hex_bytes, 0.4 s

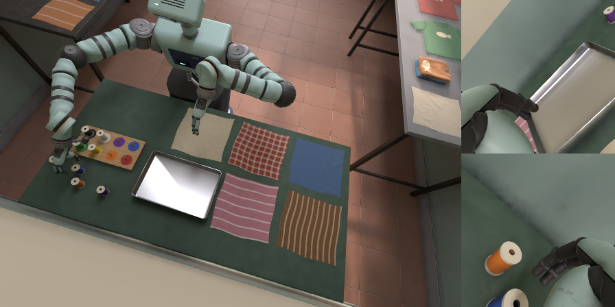R -585 900 337, 0 100 0, -45 0 -89, 49, tips 12 8 105, 18 70 105, 3 70 105. L -64 740 473, 0 100 0, 26 0 97, 81, tips 13 10 103, 18 -89 104, 3 -89 105. Base. Camera 1754, 7 91 42, 100 -8 0

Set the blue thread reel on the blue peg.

7FB80091080080080076380082F8008017E280080C7E9800800800800800800800000800800800800800800800800800800800800
